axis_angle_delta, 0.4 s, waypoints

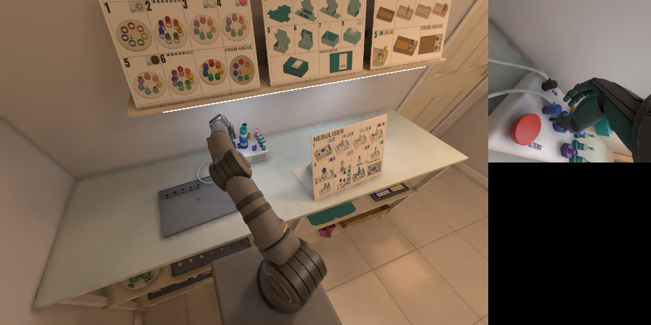R 684 -38 123, -8 -33 -94, 97 -25 0, 30, tips 13 18 104, 20 61 105, 5 61 105. Base. Head -19 49. Camera 14 134 735, 63 -21 -75, -32 -95 0

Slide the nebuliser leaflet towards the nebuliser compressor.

position: -1.1 0.4 1.4; rotation: 0.24 0.00 0.97 3.1; gripper: 2.7; thumb: 0.1 0.4 0.0; index: -0.1 -0.4 -0.1; middle: 0.0 -0.2 -0.1
base: 0.0 0.0 0.0
